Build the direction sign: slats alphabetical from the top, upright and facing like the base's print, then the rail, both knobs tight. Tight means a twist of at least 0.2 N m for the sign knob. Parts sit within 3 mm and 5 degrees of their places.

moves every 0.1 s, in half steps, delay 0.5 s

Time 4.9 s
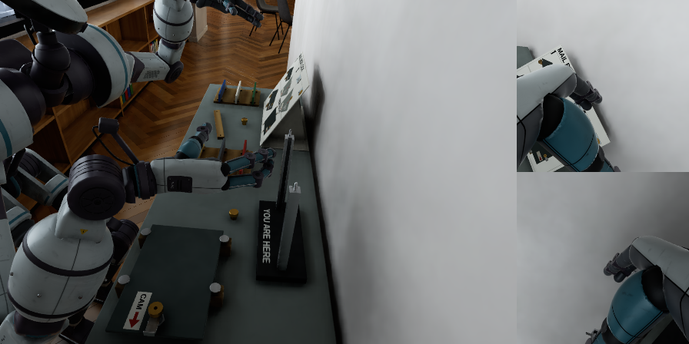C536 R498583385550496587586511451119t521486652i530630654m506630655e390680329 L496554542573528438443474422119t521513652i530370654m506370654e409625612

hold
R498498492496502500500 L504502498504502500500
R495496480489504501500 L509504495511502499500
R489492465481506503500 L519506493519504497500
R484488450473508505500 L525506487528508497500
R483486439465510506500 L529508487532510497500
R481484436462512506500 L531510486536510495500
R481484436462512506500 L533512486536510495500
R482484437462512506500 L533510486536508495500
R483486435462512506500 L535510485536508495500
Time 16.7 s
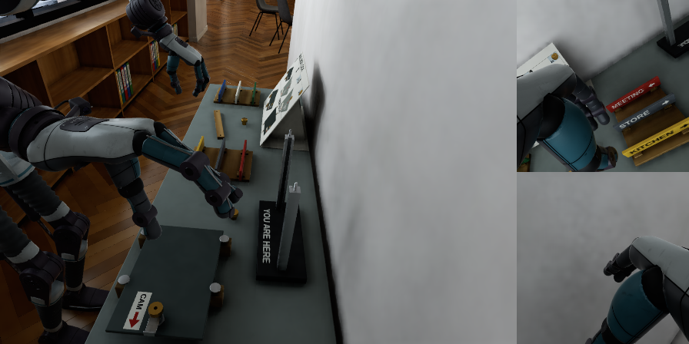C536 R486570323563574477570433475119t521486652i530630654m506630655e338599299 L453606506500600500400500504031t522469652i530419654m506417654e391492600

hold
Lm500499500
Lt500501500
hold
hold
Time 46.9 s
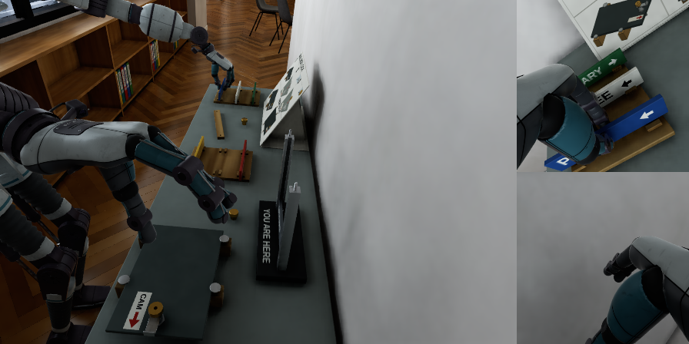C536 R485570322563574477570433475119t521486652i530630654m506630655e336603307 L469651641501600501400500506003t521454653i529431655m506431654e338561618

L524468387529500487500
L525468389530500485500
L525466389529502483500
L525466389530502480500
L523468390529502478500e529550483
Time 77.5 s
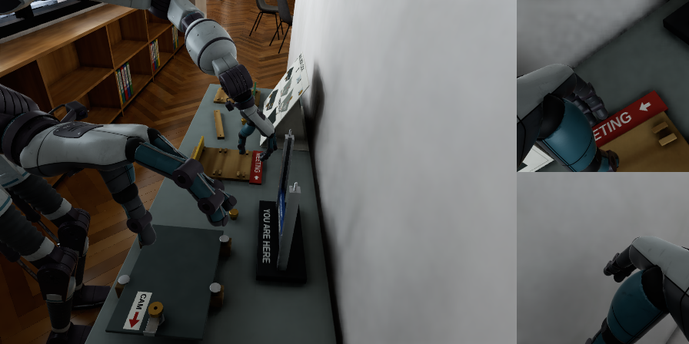C536 R485571322563574477570433475119t521486652i530630654m506630655e336603307 L508653489484599502402484507055t521479653i530404654m506404654e424551573

hold
hold
hold
hold
Lt506497501i500495500m500499500
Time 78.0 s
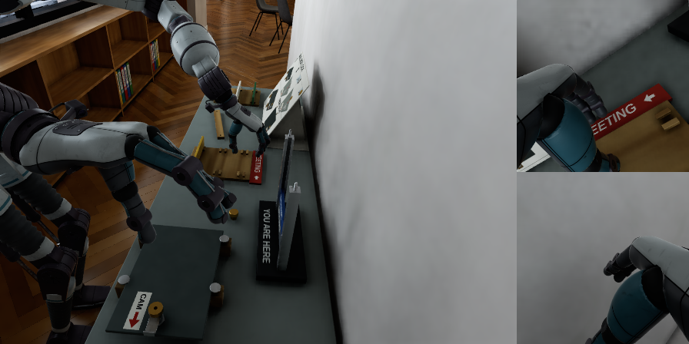C536 R485570322563574477570433475119t521486652i530630654m506630655e336603307 L504653493500600500400500507060t521482653i530402654m506402654e415555583

Lt537479498i501475498m499484503
Lt562451483i504451489m499453500
Lt559428461i506436473m500428485
Lt523419446i506453472m501433472
Lt488435454i504474479m501459474
Lt481463473i502490490
Lt489486490i501497498m500497497
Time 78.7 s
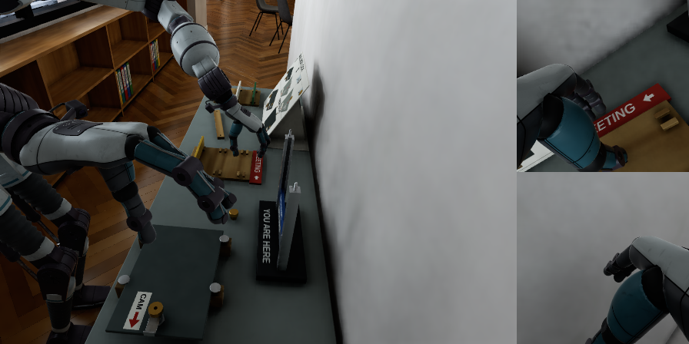C536 R485570322563574477570433475119t521486652i530630654m506630655e336603307 L504654493500600500400500507064t560462651i531375652m505381658e415555583

Lt496504506i501509509m500529520
Lt492515518i502521518m501599521
Lt482523522i503524519m501629473
Lt472523517i502526516m501596428
Lt477513508i500518510
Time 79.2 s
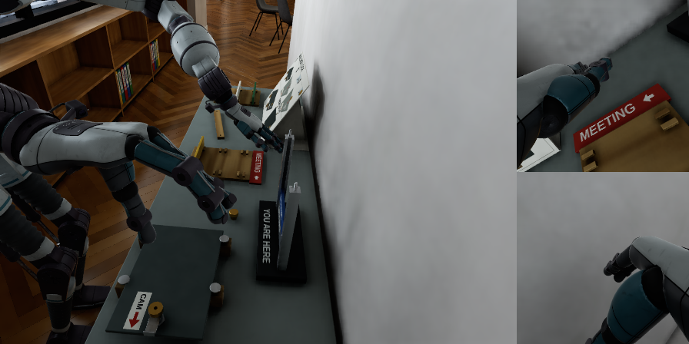C536 R485570322563574477570433475119t521486652i530630654m506630655e336603307 L504654493500600500400500507034t576373592i538325622m506313629e415555583

Lt488504499i499512505
Lt497503500m500499493
Lt498504501i500502501
L498508501t500504502
L496518502m500500499
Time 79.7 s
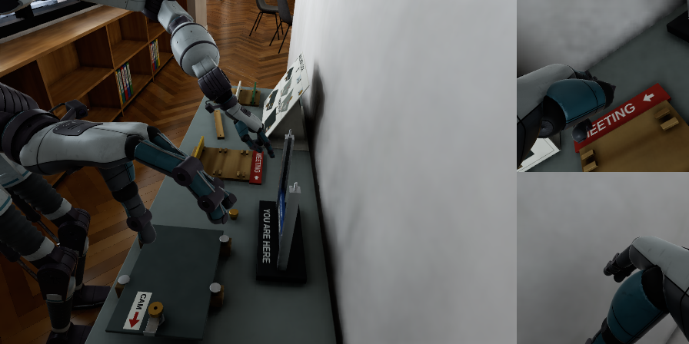C536 R485570322563574477570433475119t521486652i530630654m506630655e336603307 L504654493500600500400500507000t548400617i541359648m507451588e415555583

L494528501
L496532500
L496534502e499516494
L495532503e498512496
L496520500
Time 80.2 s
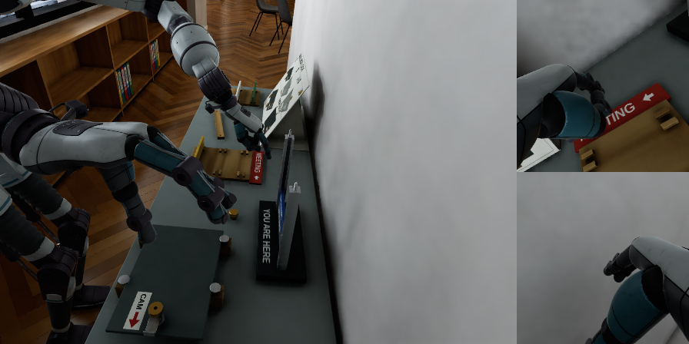C536 R485570322563574477570433475119t521486652i530630654m506630655e336603307 L503655493500600500400500507000t544404617i540363650m507450581e414556583

L496510500
hold
hold
hold
L502502499
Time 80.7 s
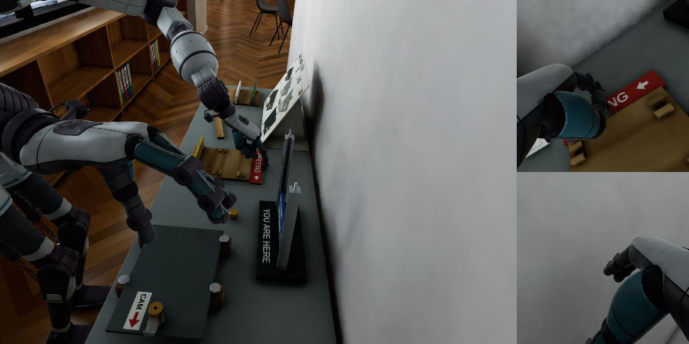C536 R485570322563574477570433475119t521486652i530630654m506630655e336603307 L502663493500600500400500507000t545404617i540364650m507450580e414560581

L502504499
hold
L500504500
L500504500
L500506500
L500506500
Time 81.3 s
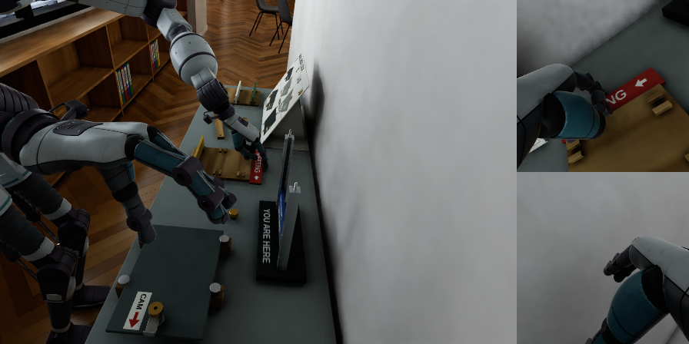C536 R485570322563574477570433475119t521486652i530630654m506630655e336603307 L502663493500600500400500507000t545404617i540364650m507450580e414560581

hold
L500500500
hold
Li500501500
hold
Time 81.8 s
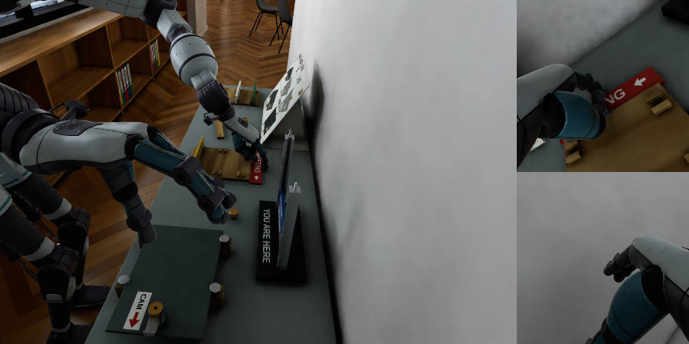C536 R485570322563574477570433475119t521486652i530630654m506630655e336603307 L502664493500600500400500507000t545404617i540364650m507450580e414561581

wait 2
L495500503
L492500502
L489500501
L490498498
L493498499
L496496500i500504501
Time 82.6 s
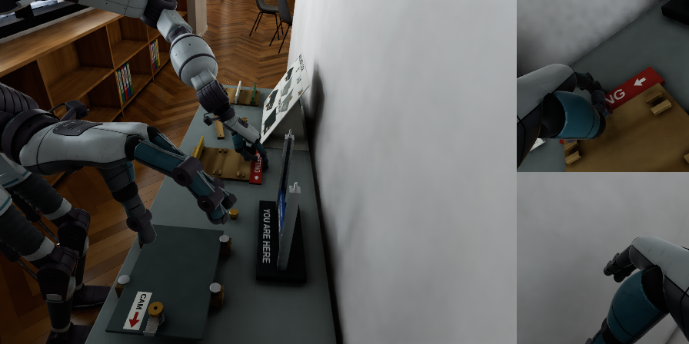C536 R485570322563574477570433475119t521486652i530630654m506630655e336603307 L502664493500600500400500507000t545404617i540364649m507450580e414561581

L497494499i500505502
L497492499i500506502
L497490499i500506502
L497488499i500504502
L496488500
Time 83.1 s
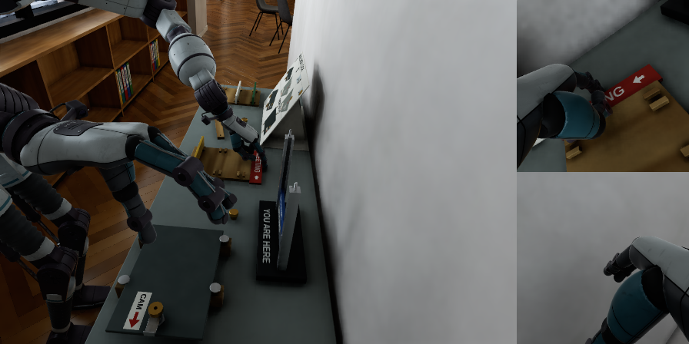C536 R485570322563574477570433475119t521486652i530630654m506630655e336603307 L500664493500600500400500506000t545404617i540360648m507450580e413561582

L496488500i499500500
Li500498499
L500496500i500497499
hold
hold
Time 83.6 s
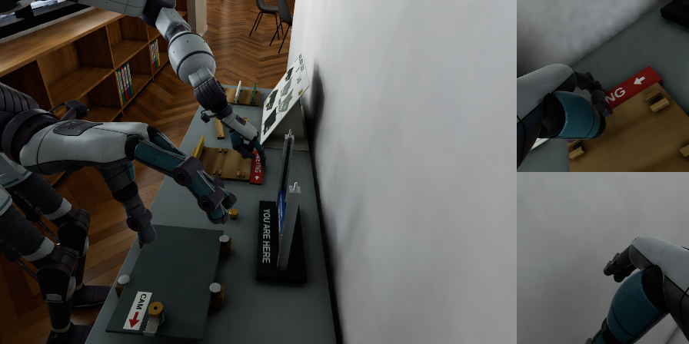C536 R485570322563574477570433475119t521486652i530630654m506630655e336603307 L500662493500600500400500507000t545404617i540366650m507450580e413560583

hold
L496500500
L491502500
L489502501
L489502501
L489502501
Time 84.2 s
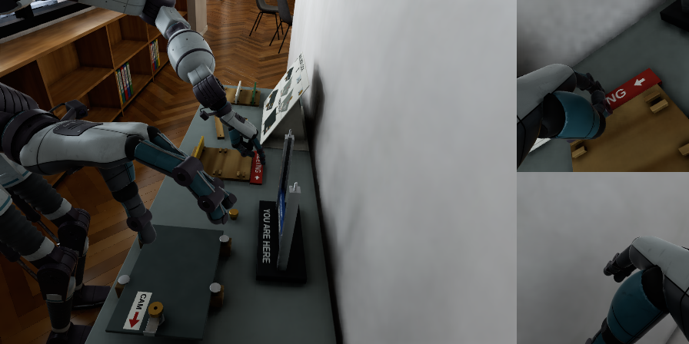C536 R485570322563574477570433475119t521486652i530630654m506630655e336603307 L499660493500600500400500507000t545404617i540364650m507450580e412559583

L489504501
L489504501
L491504500
L494504501
L497506499
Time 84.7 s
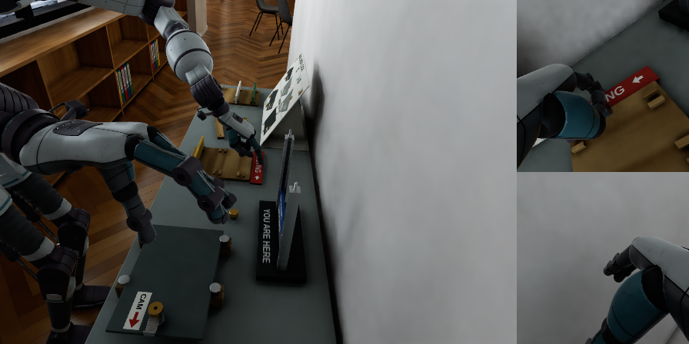C536 R485570322563574477570433475119t521486652i530630654m506630655e336603307 L497661493500600500400500507000t545404617i540364650m507450580e411560584

L500506500e504498498
L500508500e504498498
L500506500
L497508499
L500500500
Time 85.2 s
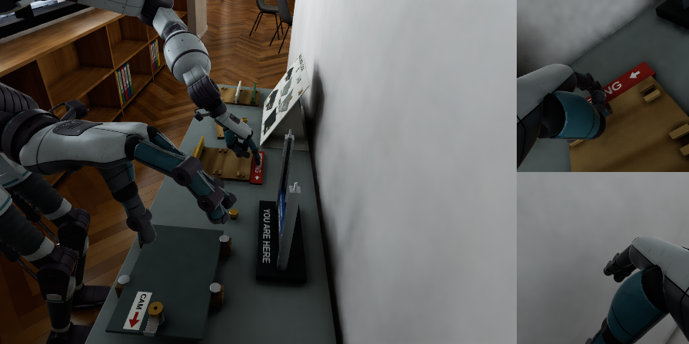C536 R485570322563574477570433475119t521486652i530630654m506630655e336603307 L495662494500600500400500507000t545404617i540364650m507450580e410561585

hold
hold
Li500501500
hold
hold
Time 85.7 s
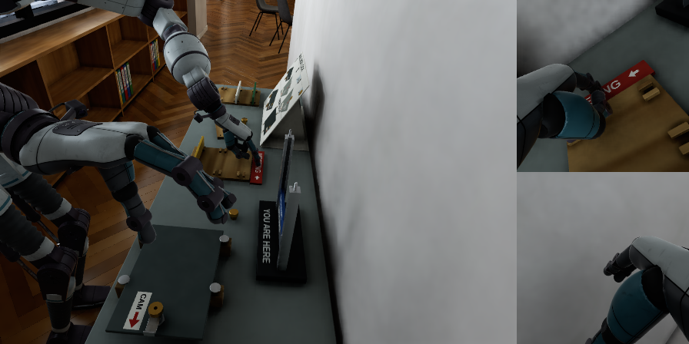C536 R485570322563574477570433475119t521486652i530630654m506630655e336603307 L495663494500600500400500507000t545404617i540363649m507450580e410561585

Li500501500
L500502500
L503502501
L506502499
L513502498i500501501
L519502497i500501501
L521502498
L522502500
L521502501i500499500
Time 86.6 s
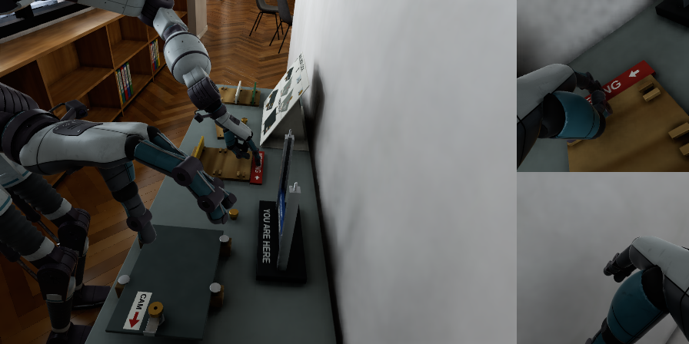C536 R485570322563574477570433475119t521486652i530630654m506630655e336603307 L495663494500600500400500507000t545404617i540364649m507450580e410561585

L521502501
L518502500
L513502500
Li500500499
hold
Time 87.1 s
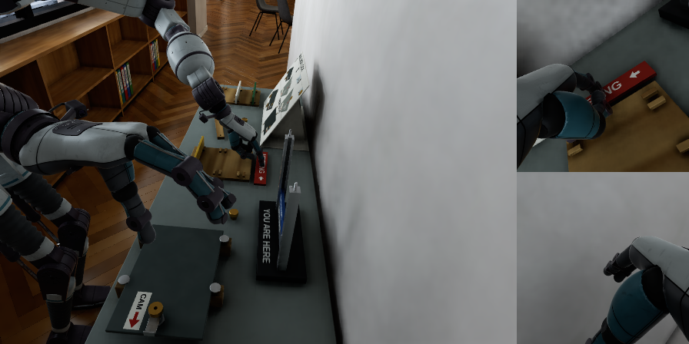C536 R485570322563574477570433475119t521486652i530630654m506630655e336603307 L499663493500600500400500507000t545404617i540365650m507450580e412561583

hold
L502484499i499500500e505484502
L508468498i499501501e508474503
L529454492i500500501e518470491
L552454483e530472476
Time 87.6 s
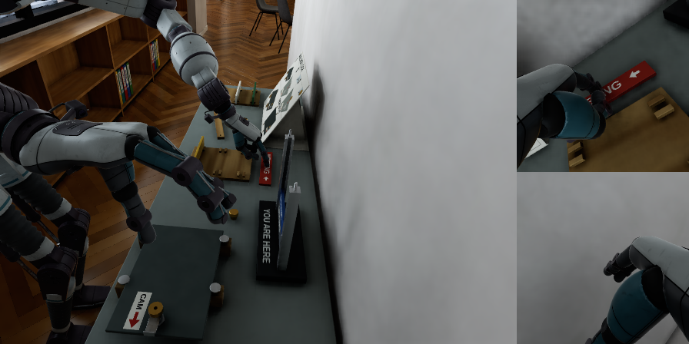C536 R485570322563574477570433475119t521486652i530630654m506630655e336603307 L503663493500600500400500507000t545404617i540364650m507450580e414561581

L570458478e539474462
L574466478501502502500e539478458
L560476481e531484464
L540482486
L518492495
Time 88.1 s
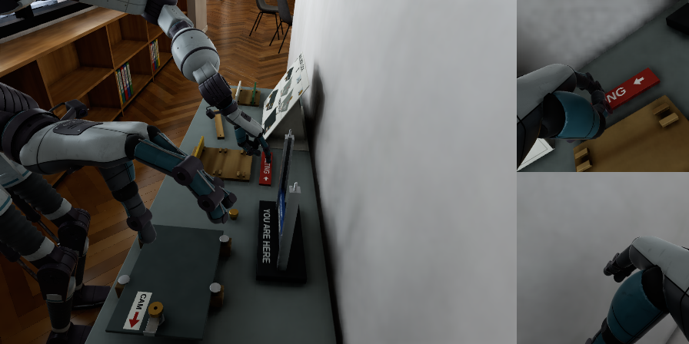C536 R485570322563574477570433475119t521486652i530630654m506630655e336603307 L507656492500600500400500507000t545404617i540364650m507450580e417556580

hold
hold
hold
Lt500501500
Lt499508509i497501500m500500501
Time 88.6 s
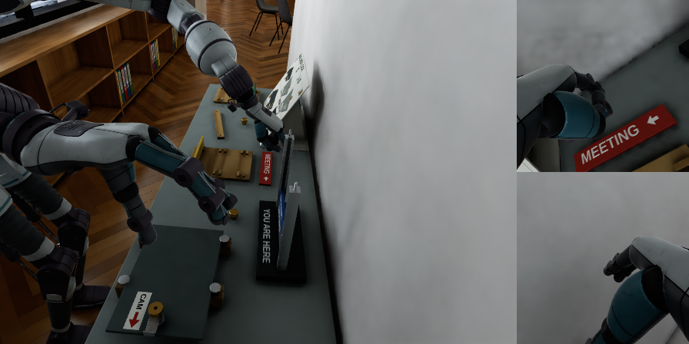C536 R485571322563574477570433475119t521486652i530630654m506630655e336603307 L521649487499600500400499508000t545404617i540364650m507450580e424552572

Lt496532528i491503502m501499504
Lt488574538i489505503m501499507
Lt482586527i488505503m501497510
Lt483572507i491504501m500497508
Lt488542495i494503500m500497506
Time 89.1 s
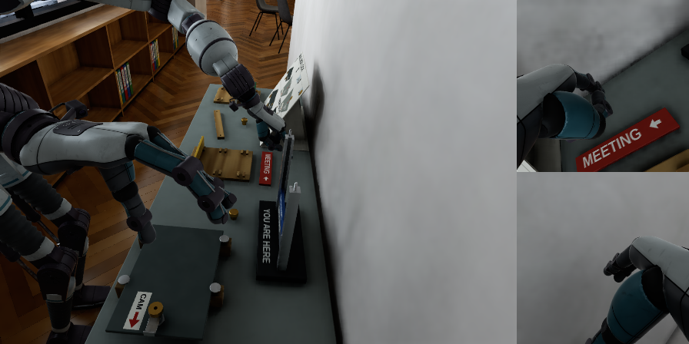C536 R485570322563574477570433475119t521486652i530630654m506630655e336603307 L521649488499600500400499508000t544406619i539364650m507450580e424552572

Lt494521495i497501500
Lm500499501
hold
hold
Lt499491501i499504501
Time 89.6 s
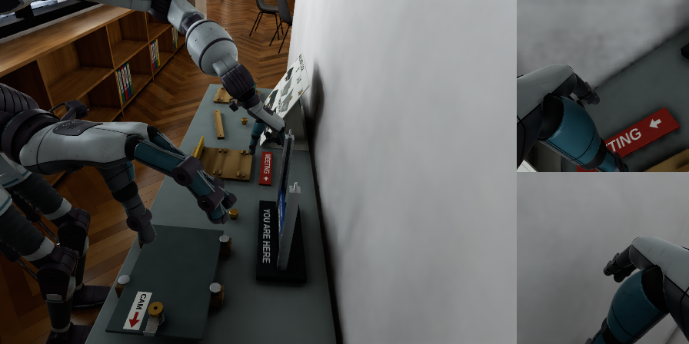C536 R485570322563574477570433475119t521486652i530630654m506630655e336603307 L521649488499600500400499508070t526500655i524371653m508447591e424552572

Lt499488502i499508502
Lt500486501i500510501
Lt500489500i500508500
Lt500490500i500507499
Lt500490500i500507499
Lt501491497i500509500
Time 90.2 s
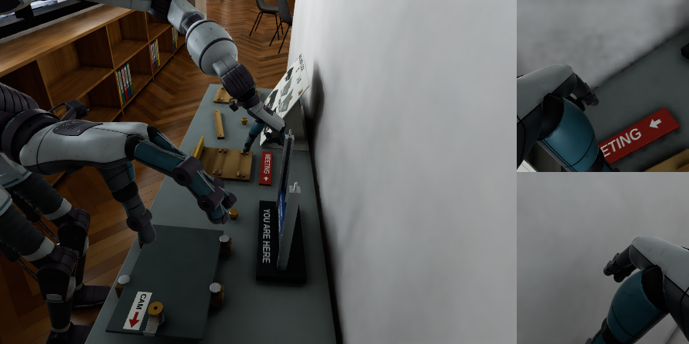C536 R485570322563574477570433475119t521486652i530630654m506630655e336603307 L521649488499600500400499508078t521508653i522375654m508446593e424552572

Lt501490489i500510495
Lt502490485i501510490
Lt502492485i502509485
Lt501495490
Li501504492
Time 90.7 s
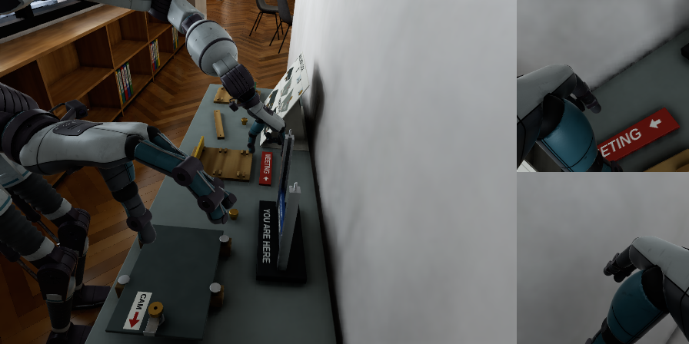C536 R485570322563574477570433475119t521486652i530630654m506630655e336603307 L521649488499600500400499508052t521491653i522390655m508446593e424552572

Lt500497497i500500501
Lt501495498i500502502m500500498
Lt500501501i500501499m501500500
Lt500500502i501504497m500500499
Lt500497502i501506497m500500496
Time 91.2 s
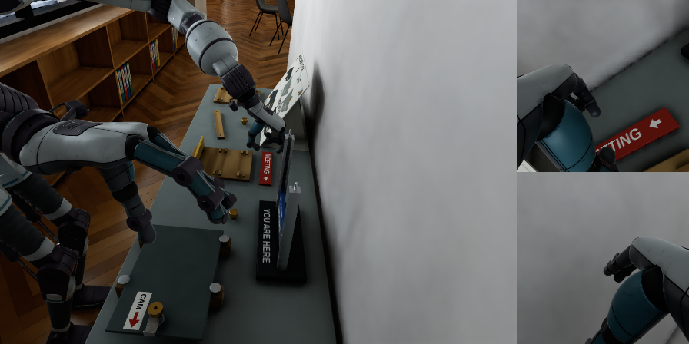C536 R485570322563574477570433475119t521486652i530630654m506630655e336603307 L521649488499600500400499508031t524477635i524405639m508446593e424552572

L491506500501500502500t500493499i501508497
L478512500501500506500i501505498m500500496
L456524502501500515500t500504499i500496499m500500504
L437532505501498524500t500507500i499493500e496496506
L431544506502498526500t500506500e497500504
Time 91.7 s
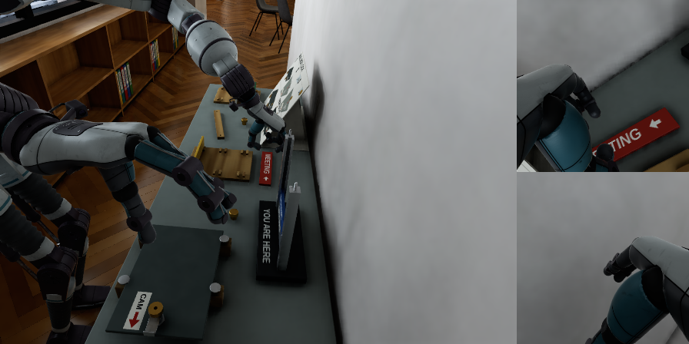C536 R485570322563574477570433475119t521486652i530630654m506630655e336603307 L521649488499600500400499508027t524475634i524409637m509446592e424552572

L441548503502498521500e499510498
L460550500501500515500e499518494
L482538500
L498524501
L500512500501500502500
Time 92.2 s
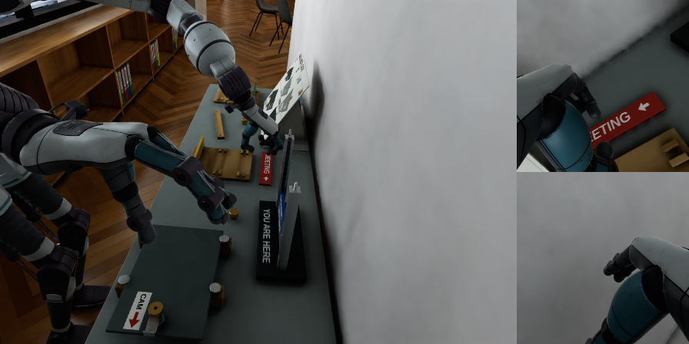C536 R485570322563574477570433475119t521486652i530630654m506630655e336603307 L511654488487599501401487507027t524474634i525409635m509446592e423553573

hold
hold
hold
L501506502
L504510504
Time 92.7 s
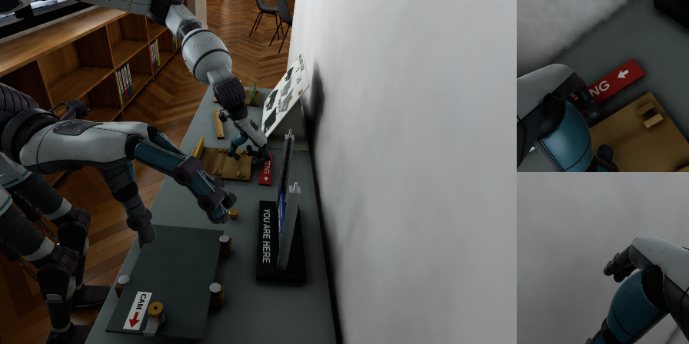C536 R485570322563574477570433475119t521486652i530630654m506630655e336603307 L504664489479598501402479506029t524476633i524408635m509445593e423556572

L511508504
L516504501
L520504499
L521504498
L520498499i500498500
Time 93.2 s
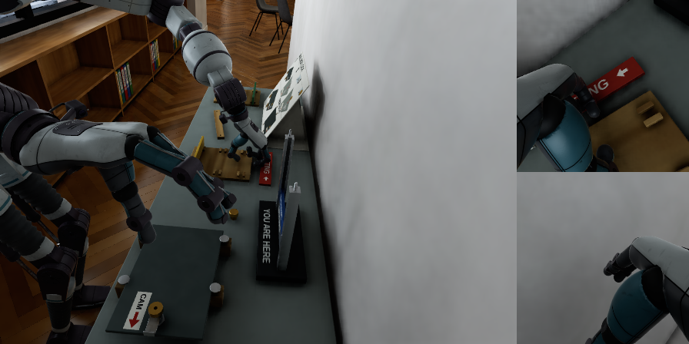C536 R485570322563574477570433475119t521486652i530630654m506630655e336603307 L504665489479598502403478506028t524476633i525409635m509445593e423557572

L518492500500500500500
L524478499500500496500
L534466496498500487500e506482499
L554468495498502479500
L569478494498502474500i500501500
